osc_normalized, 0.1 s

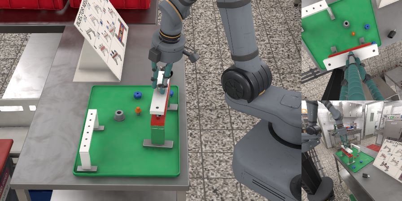R 523 24 185, 17 3 -99, 87 -48 14, 25. Camera -260 906 1090, 53 -56 -63, -74 -67 -3

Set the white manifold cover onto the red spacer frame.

[0.002, 0.000, -0.027, 0.000, 0.000, 0.000, 0.77]
